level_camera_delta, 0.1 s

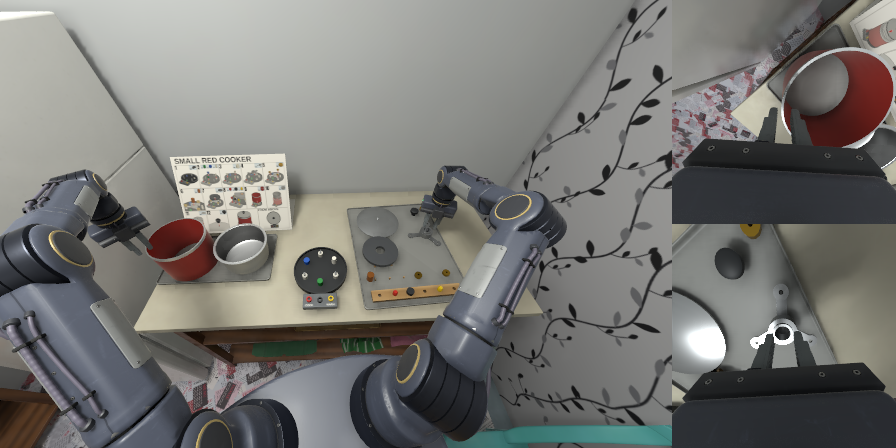R 365 641 587, 0 100 0, 94 0 -34, 28. L -574 539 398, 0 100 -1, 67 0 74, 18. Base. Head -14 47. Camera 1505, 0 74 68, 100 0 0

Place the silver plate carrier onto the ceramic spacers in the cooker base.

R500500500500500500534 L500500500 B500500500
